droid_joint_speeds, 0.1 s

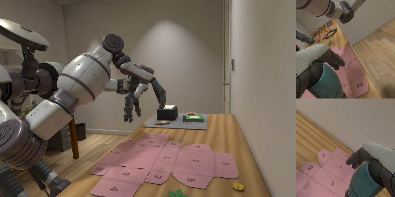R joints 99 23 -43 105 39 -110 46, 782 -48 216, -1 -2 -100, 100 4 -1, 119, tips 21 -14 152, 30 130 154, 6 130 155. L joints 103 52 -64 108 109 -70 -40, 659 116 120, 0 -10 -99, 2 99 -10, 119, tips 21 14 152, 30 -130 154, 6 -130 154. Torso joints 364. Base. Camera 1033 -727 351, -32 93 -16, 95 32 -6

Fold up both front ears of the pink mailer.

[0.00, 0.21, -0.07, -0.01, 0.42, 0.23, -0.55, 0.00, 0.000, 0.000, 0.000, 0.000, 0.000, 0.000, 0.000, 0.000, 0.000, -0.02, 0.00, -0.01, 0.00, 0.00, 0.01, -0.01, 0.00, 0.000, 0.000, 0.000, 0.000, 0.000, 0.000, 0.000, 0.000, 0.000, 0.009, 0.000, 0.000, 0.00]
